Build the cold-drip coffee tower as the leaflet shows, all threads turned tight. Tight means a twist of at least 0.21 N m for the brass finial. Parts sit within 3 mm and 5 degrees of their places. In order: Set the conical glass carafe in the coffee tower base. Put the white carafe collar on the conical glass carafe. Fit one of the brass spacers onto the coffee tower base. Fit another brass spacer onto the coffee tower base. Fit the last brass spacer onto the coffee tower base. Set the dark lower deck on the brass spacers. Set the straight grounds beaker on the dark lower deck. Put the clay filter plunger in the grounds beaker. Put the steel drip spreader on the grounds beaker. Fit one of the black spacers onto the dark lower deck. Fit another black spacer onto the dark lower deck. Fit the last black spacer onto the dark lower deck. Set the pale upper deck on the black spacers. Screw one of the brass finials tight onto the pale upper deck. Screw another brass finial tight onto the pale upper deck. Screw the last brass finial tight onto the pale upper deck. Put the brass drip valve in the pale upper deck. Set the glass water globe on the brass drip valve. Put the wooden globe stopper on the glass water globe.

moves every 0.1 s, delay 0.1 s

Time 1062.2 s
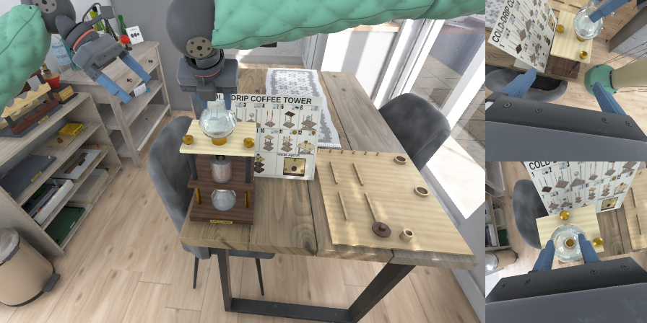C542 R485571377504587550600500492065e608506353 L436567391564576495492500400110e339591307

hold
hold
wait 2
R501491494e498498500
R502483489501500500476e499492497
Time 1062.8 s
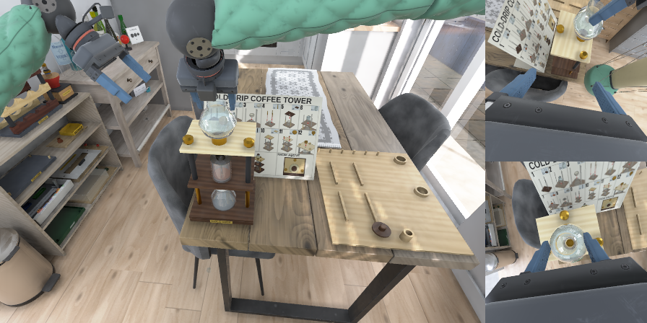C542 R485571377504587550600500492064e608506353 L436567391564576495492500400110e339591307

R508477483e506490493
R518477480499499500500e516494490
R534484480498499500500e532501486
R547497483498500500500e544511483
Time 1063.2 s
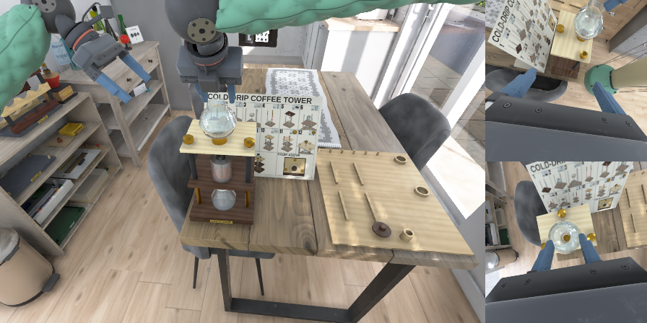C542 R490561370504587550600500493040e616501347 L436567391564576495492500400110e339591307

R554509488498500500500e552520481
R553517494497499500500e551525480
R552523498496499500500e549529479
R548527500496499500500e545532479
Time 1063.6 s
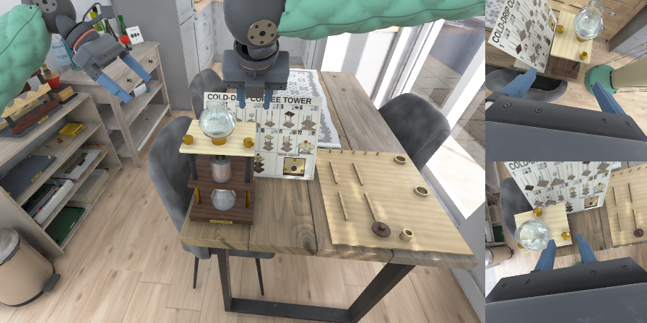C542 R512567366503588547600500494040e638510337 L436567391564576495492500400110e338591307

R547530502496499500500e543533477
R546530503496499500500e541533475
R546531501496499500500e538532473
R545532499497499500500e536531471
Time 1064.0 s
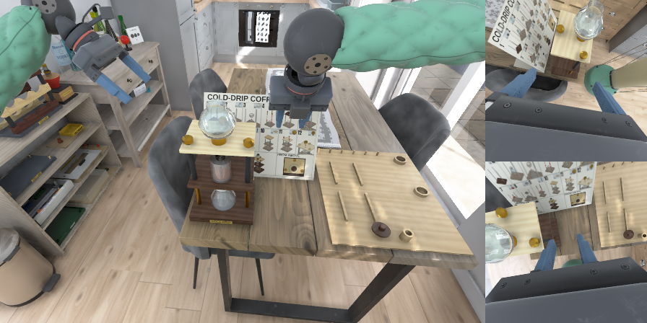C542 R532580368502591541600500496040e657523325 L436567391564576495492500400110e338591307

R545534496497499500500
R544533493496499500500
R545534491496499500500
R543534489495499500500
